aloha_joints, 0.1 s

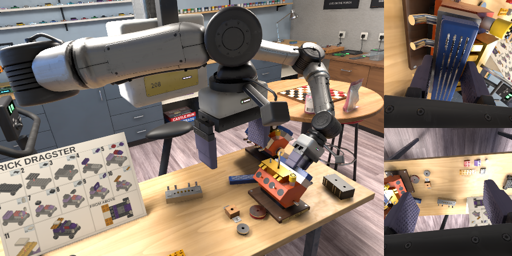R joints 100 28 -89 80 -82 97 -128, 603 -148 432, 0 0 -100, 0 -100 0, 94. L joints 64 63 -99 101 123 -45 3, 424 262 124, -8 -70 -71, -8 -71 70, 43. Torso joints 575. Base. Camera 889 -380 645, -79 43 -43, 51 85 -8
[1.110, 1.103, -1.719, 1.757, 2.155, -0.783, 0.057, 0.46, 1.741, 0.491, -1.556, 1.388, -1.440, 1.690, -2.235, 1.00, 0.575, 0.000, 0.000, 0.000]

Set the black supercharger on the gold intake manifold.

[1.130, 1.130, -1.711, 1.765, 2.152, -0.813, 0.061, 0.46, 1.741, 0.490, -1.556, 1.388, -1.440, 1.690, -2.234, 1.00, 0.575, 0.000, 0.000, 0.000]
